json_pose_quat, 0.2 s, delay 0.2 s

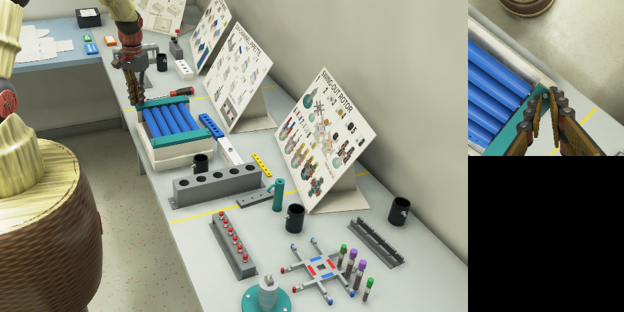R 408 546 125, 1 0 -100, -67 75 -1, 13. Base. Camera 205 -851 886, 31 75 -59, 93 -36 3
{"arm": {"position": [0.408, 0.546, 0.125], "rotation": [0.002, -0.357, 0.934, -0.002], "gripper": 0.013}, "base": [0.000, 0.000, 0.000]}

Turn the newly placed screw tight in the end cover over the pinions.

{"arm": {"position": [0.403, 0.548, 0.125], "rotation": [0.001, -0.760, 0.649, -0.001]}}
